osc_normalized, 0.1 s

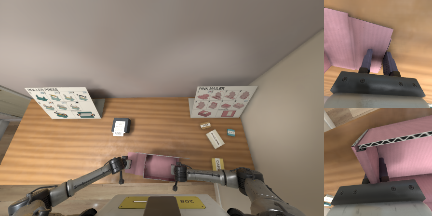R 94 -108 22, 0 0 -100, 10 99 0, 9. L 131 253 14, -1 -9 -100, 10 99 -9, 30. Base. Head 0 69. Camera 216 0 908, 36 0 -93, 0 -100 0

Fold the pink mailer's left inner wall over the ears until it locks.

[0.000, 0.000, 0.000, 0.000, 0.000, 0.000, 0.82, -0.003, -0.024, 0.000, 0.000, 0.000, 0.000, 0.37, 0.000, 0.000, 0.000, 0.000, 0.000]
